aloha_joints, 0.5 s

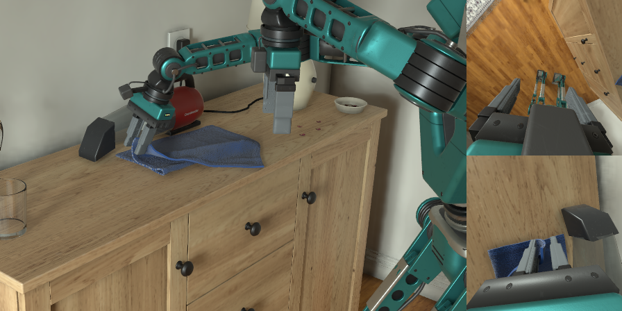R joints 89 31 -101 45 -91 62 -28, 682 -321 45, 35 -5 -93, 66 -70 28, 26. L joints 118 33 -93 90 -66 102 -122, 449 143 277, 0 0 -100, 0 -100 0, 94. Torso joints 122. Camera 687 1356 696, -13 -92 -37, -99 12 4
[2.066, 0.582, -1.629, 1.565, -1.154, 1.785, -2.125, 1.00, 1.555, 0.533, -1.766, 0.790, -1.590, 1.083, -0.489, 0.28, 0.122]

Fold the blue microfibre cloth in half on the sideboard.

[2.067, 0.582, -1.629, 1.564, -1.153, 1.786, -2.126, 1.00, 1.705, 0.721, -1.809, 1.186, -1.608, 1.252, -0.199, 0.47, 0.122]
